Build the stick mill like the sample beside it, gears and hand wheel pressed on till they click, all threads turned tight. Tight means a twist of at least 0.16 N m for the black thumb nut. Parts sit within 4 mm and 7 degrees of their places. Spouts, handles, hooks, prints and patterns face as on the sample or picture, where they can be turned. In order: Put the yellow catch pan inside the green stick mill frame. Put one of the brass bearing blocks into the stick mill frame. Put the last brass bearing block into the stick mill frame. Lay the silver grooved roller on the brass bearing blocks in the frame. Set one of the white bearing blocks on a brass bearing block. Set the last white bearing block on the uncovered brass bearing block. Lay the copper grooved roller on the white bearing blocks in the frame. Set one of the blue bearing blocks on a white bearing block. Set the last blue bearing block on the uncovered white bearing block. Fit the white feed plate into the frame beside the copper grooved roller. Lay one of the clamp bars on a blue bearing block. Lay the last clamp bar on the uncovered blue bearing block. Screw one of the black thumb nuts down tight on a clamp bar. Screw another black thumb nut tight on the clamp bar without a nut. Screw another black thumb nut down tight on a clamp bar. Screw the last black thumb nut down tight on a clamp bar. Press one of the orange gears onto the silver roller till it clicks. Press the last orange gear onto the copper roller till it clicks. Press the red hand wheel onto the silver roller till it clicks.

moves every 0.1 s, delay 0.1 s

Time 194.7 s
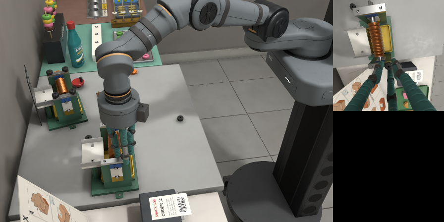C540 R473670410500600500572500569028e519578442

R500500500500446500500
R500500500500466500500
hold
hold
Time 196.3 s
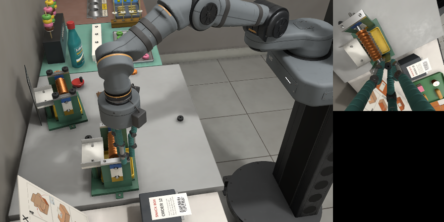C540 R473670409500600500592500539022e519579442

hold
R499500501500503500500
R499500501500522500500
R499500501500543500500
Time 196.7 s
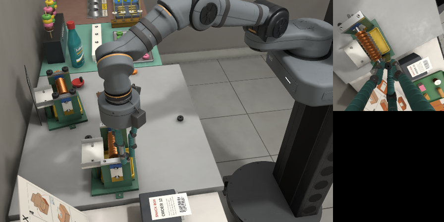C540 R473670409500600500593500537022e519578442

R499500501500552500500
R499500501500554500500
R499500501500553500500
R499500501500550500500
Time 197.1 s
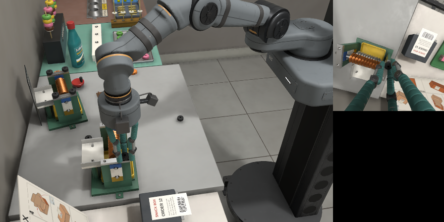C540 R473670409500600500594500467022e519578441

R499500501500532500500
hold
hold
hold
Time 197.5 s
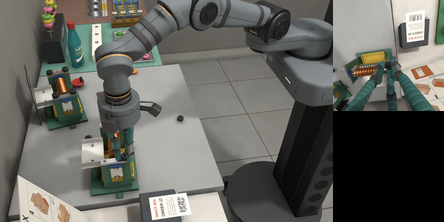C540 R473670409500600501568500427022e519578441

R499499502500522500500
R499499502500545500500e499501502
R499499502500553500500
R500499502500554500500
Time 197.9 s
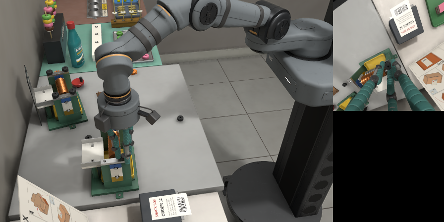C540 R473670409500600500531500405022e519578441

R500499502500555500500
R500499502500551500504
R500499501500532500500
R500499501500513500492
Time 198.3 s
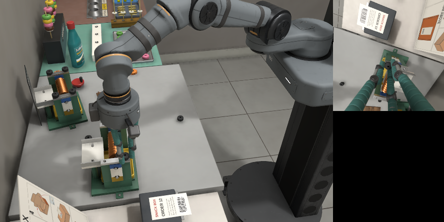C540 R473670409500600500460500408022e519577441

R500499501500504500500
hold
hold
hold
R500499501500516500500
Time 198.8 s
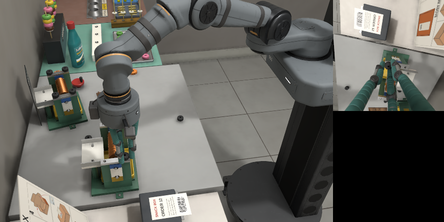C540 R473670409500600500455500411021e519577441

R500499501500529500500
R500499501500522500500
R500499501500509500500
hold
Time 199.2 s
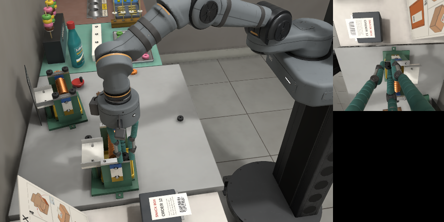C540 R473670409500600500434500424021e519577441

R500499501500503500504
hold
R500499501500503500510
hold
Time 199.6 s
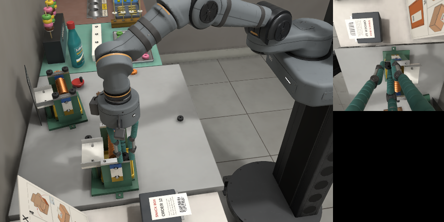C540 R473670409500600500433500426022e519577441

hold
hold
hold
hold
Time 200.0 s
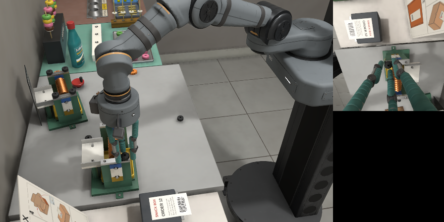C540 R473670410500600500432500427031e519576441

hold
R500496500
R501491501500499500500
R505487509500494500500
R510486518500488500510
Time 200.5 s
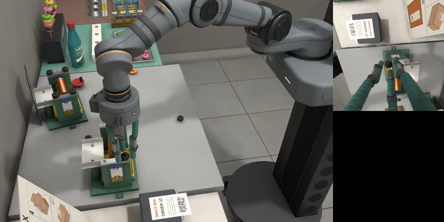C540 R473668410500600500432500427031e520575441

R515490530500480500500
R521497539500473499500
R525506545500470499500
R526513547500467499500
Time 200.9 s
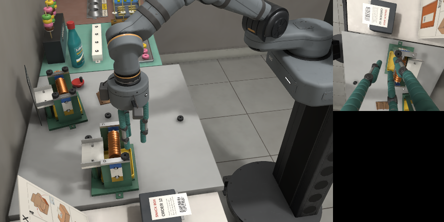C540 R479664422500600500456500410041e524563451

R526518548501467499500
R527520548501467499500
R527521548501466499500
R526520548500466499500e503497531
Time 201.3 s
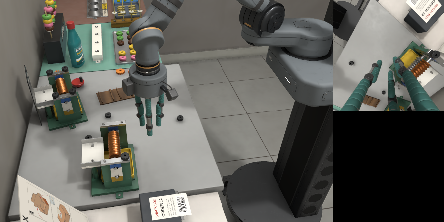C540 R491671442500600500504500400041e528556464

R526520548500466499500e503499531
R526520549500466499500
R526520547500467500500
R526519546501467500500
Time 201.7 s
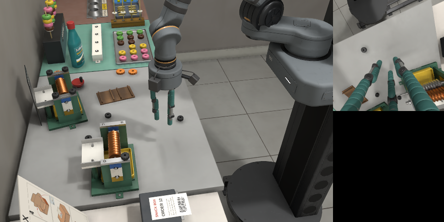C540 R503680463500600500554500416041e530555477

R524517542501470499500
R519515535500475499500
R513511525500482499500
R509506516501488500500
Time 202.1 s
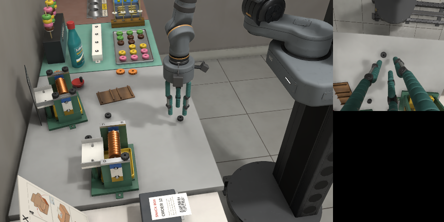C540 R513688481500600500585500447041e529557488

R504503507
hold
R499500500500500499500
hold
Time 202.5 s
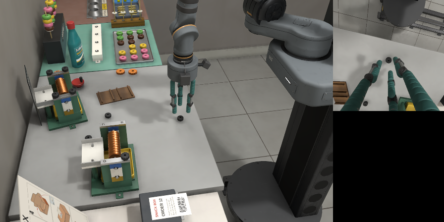C540 R516689485500600501590500457041e529558490

hold
hold
R500504500
R500509500
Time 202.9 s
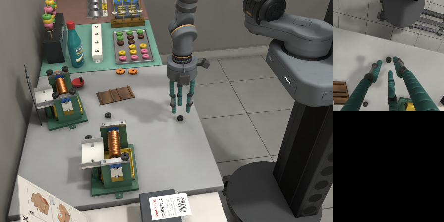C540 R515689485500600500590500457041e529558490

R500515500
R500520499500500501500
R500521499
R500518500
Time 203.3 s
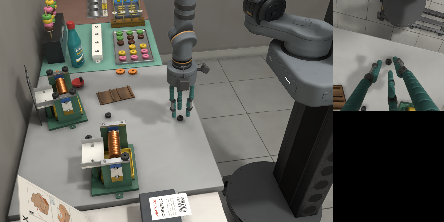C540 R516696485500600500590500457041e525563489

R500511500
R500506500
Re505504503
Re504502501
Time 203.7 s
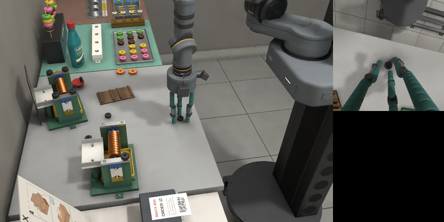C540 R515701485500600500590500457041e524569489

hold
R500500500500500500478
hold
hold
hold
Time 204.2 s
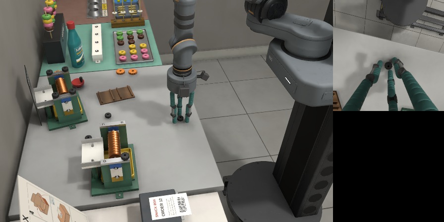C540 R516701485500600500590500457033e524569489

hold
hold
hold
R500500500500500500495
hold
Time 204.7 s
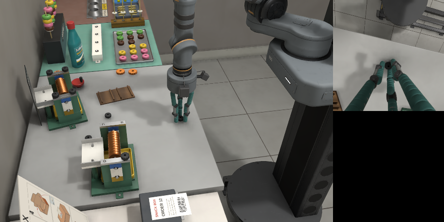C540 R516701485500600500590500457022e524569489

hold
hold
hold
R500495500500499500500
R499489499500496500500
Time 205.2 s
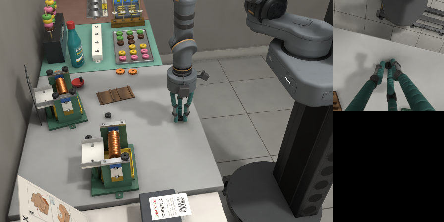C540 R516701485500600500590500457022e524569489

R495480496500489500500
R490473492500481500500
R480470484500474500500e502475491
R472469477500468500500
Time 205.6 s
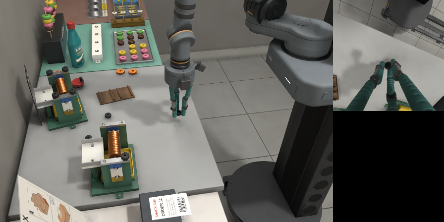C540 R512691483499600500597501477022e527562489

R465472471501466500500
R462473469501465500500
R461474469500466500500
R459474468500465501500
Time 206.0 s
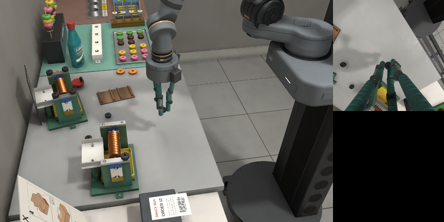C540 R497679470500600500596500528022e528556484

R459475467500465501500
R460476467500466501500
R461480469500466501500
R463487471500466501500
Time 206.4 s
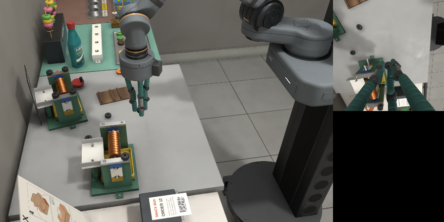C540 R481669458500600500574500568022e524558476

R470495476500469501500
R479502483499473501500
R488505491499481501500
R495505497500488501500
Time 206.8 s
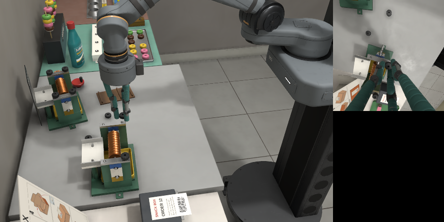C540 R468666448500600500532500595022e518567469

hold
R500501500500499500500
hold
hold
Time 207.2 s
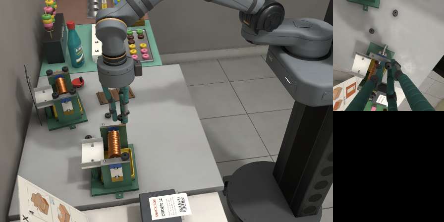C540 R467667447500600500525500597022e517568468

hold
R500500500500496500500
R500500500500492500500
R500501500500490500500
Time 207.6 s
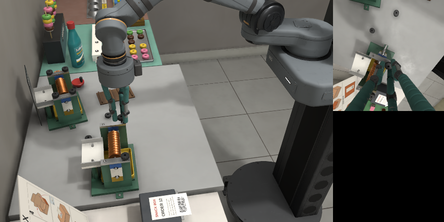C540 R467667447500600500521500598022e517568468

R500502500500489500500
R500503500500492500500
R500505500500496500500
R500505500
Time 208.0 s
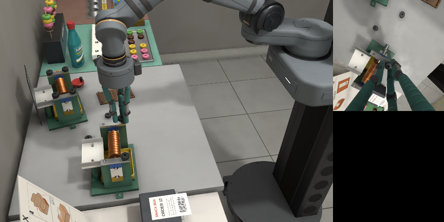C540 R467668447500600500508500600022e516569468

R500504500
hold
hold
hold
R500502500500525500500
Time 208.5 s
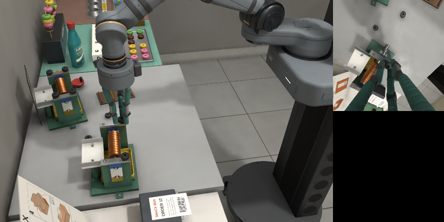C540 R467669447500600500507500600022e516570468

R500502500500550500500
R500502500500559500500
R500502500500559500500
R500502500500560500500
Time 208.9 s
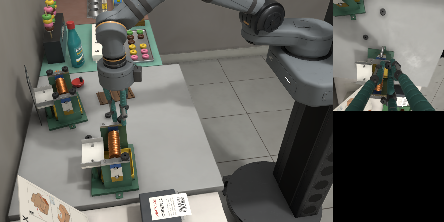C540 R467669447500600500561500579022e516569468

R500502500500561500500
R500502500500560500500
R500502500500560500500
R500502500500560500500
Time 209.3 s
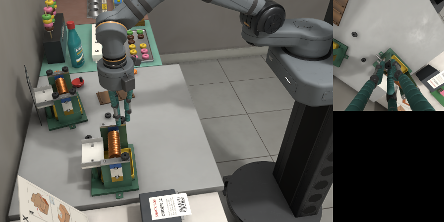C540 R467669447500600500599500513022e516568467

R500502500500560500500
R500502500500560500500
R500502500500560500500
R500502500500560500500
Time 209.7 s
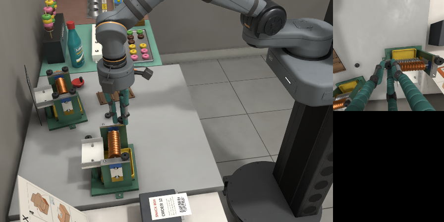C540 R467669447500600500564500423022e516567465

R500502500500560500500
R500502500500561500500
R500502500500560500500
R500502500500560500500
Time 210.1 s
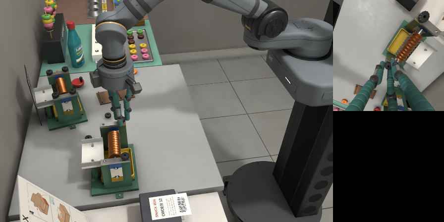C540 R467669447500600500479500402022e516567464

R500501500500560500500
R500501500500560500500
R500501500500560500500
R500501500500559500500e500500500
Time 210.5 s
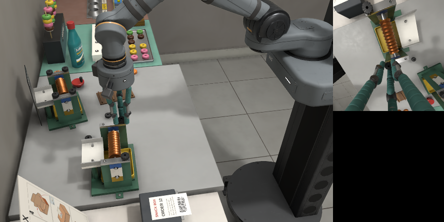C540 R467669447500600500416500446022e516566462

R500501500500559500500
R500501500499560500500
R500501500500560500500
R500501500500559500500
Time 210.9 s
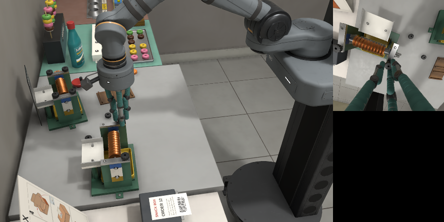C540 R467669447500600500405500532022e516566461

R500501500500554500500
R500501500500534500500
R500501500500513500500
hold
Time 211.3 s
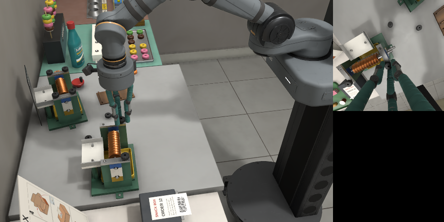C540 R467669447500600500461500592022e517566460

hold
R500501500500498500510
R500501500500494500506
R500501500500475500500
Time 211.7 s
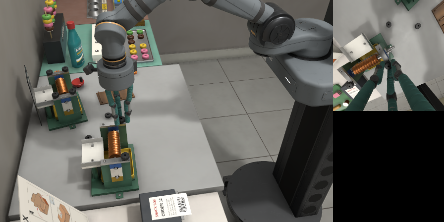C540 R467669447500600500463500593023e517567459

R500501500499453500500
R500500500499443500500
R500500500500442500500
R500500500500441500500
